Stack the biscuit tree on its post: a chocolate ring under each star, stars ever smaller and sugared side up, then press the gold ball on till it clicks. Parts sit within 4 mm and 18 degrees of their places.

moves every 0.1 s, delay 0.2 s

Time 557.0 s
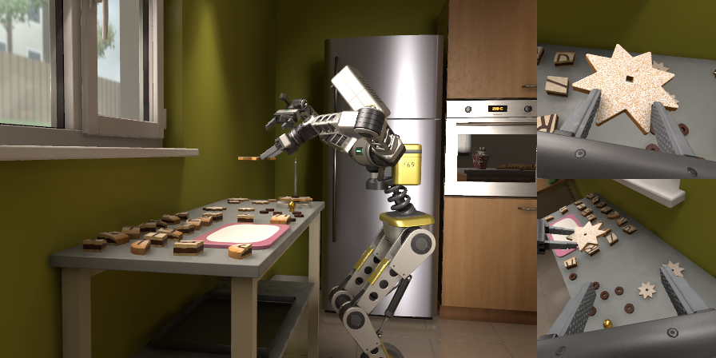C503 R503472819445552434423499564078e573482904 L496504740423553536542500591061e576477662

R500489497500505499500 L523471489500511500500
L515480493500507500500
R499501500500500500500 L507491496500503500500
L502497499
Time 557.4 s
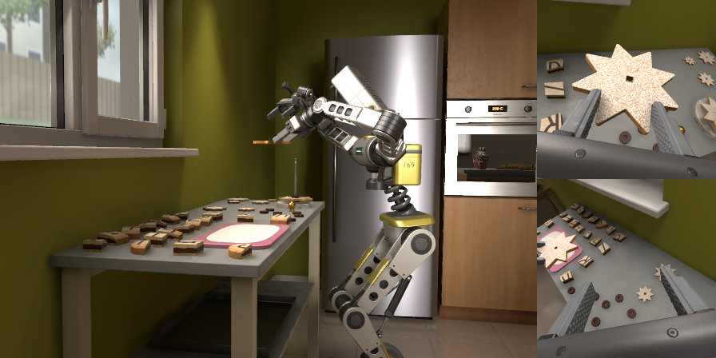C503 R503463817439553442431500573078e570473900 L507490735431553549558500582061e591480656

hold
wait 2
B500500504
B500500512
B500500522
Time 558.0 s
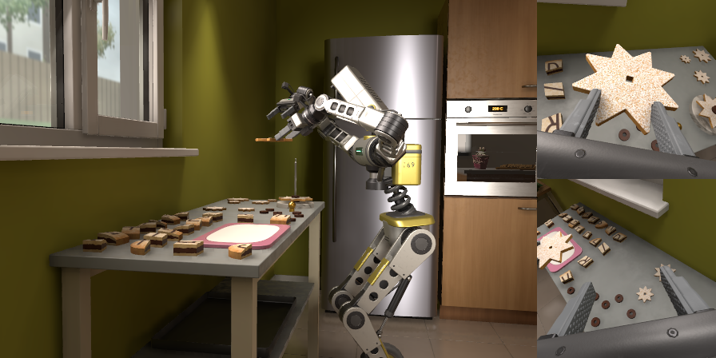C503 R503463817439553442431500572078e570473900 L509488734431553550559500581061e592481656

L500500499 B500500531
B500500539
R500500499 B500500546
L500499499 B500500553
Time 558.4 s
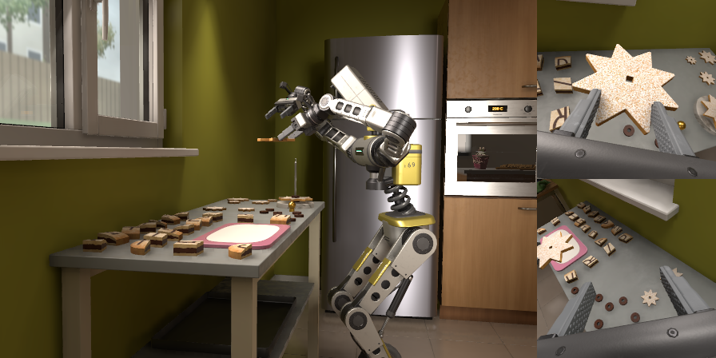C503 R501463810442553438427500568078e563474897 L512489728429553546554500584061e600481654

B500500560
B500500566
L501500500 B500500571
B500500575
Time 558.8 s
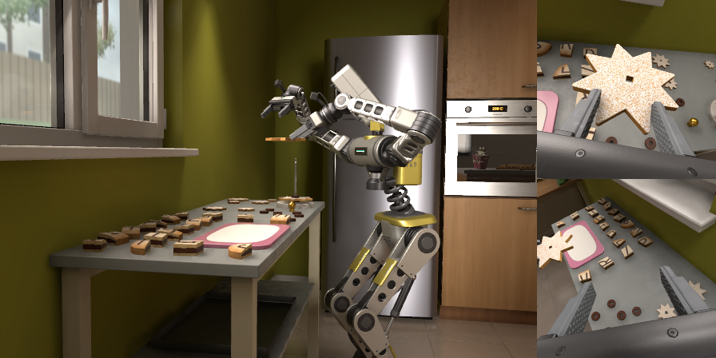C503 R498464792453553430417500556078e545473887 L521488712422553534540500592061e620481653

B500500579
B500500581
R500500499 B500500582
B500500582
